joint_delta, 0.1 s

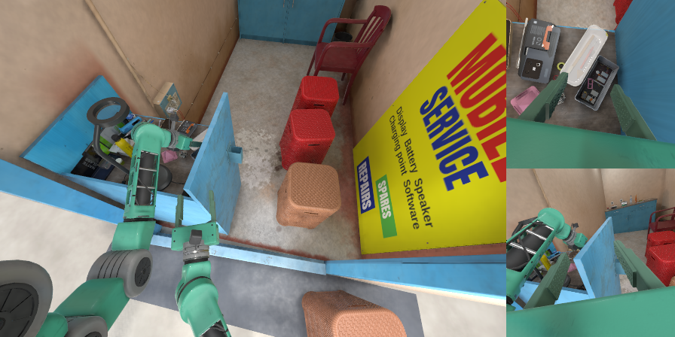R joints -71 -27 32 96 108 26 57, 267 284 263, 63 77 1, 77 -63 0, 78. L joints 45 -27 56 74 41 -84 -5, 428 569 117, 56 17 -81, 29 -96 0, 76. Torso joints 312. Base. Camera 248 43 757, 35 32 -88, 67 -75 0

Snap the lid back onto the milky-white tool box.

R500500500500500501500500 L505462514535497490522500 B500500500
